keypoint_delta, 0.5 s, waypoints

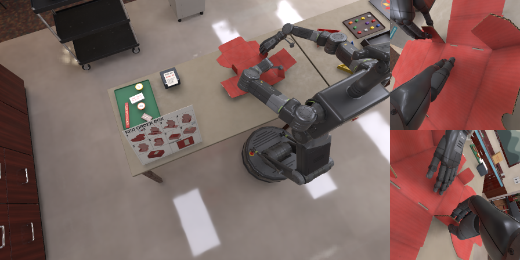R 485 1249 1083, -11 97 21, -88 0 -48, 10, tips 15 34 124, 21 60 125, 4 58 125, -12 60 121, -27 60 109. L 436 1293 882, -3 96 -27, -11 -28 -95, 31, tips 56 -104 74, 27 -144 96, 4 -157 97, -18 -145 98, -40 -123 85. Base. Camera 1309, -3 94 35, 100 3 0

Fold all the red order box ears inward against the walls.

R500501501491499495509499504t500506500i500491500m500495500r500492500l500493500 L499511502500497500496493469t500501500i500501501m500516517r500500500l500501501 B500500500
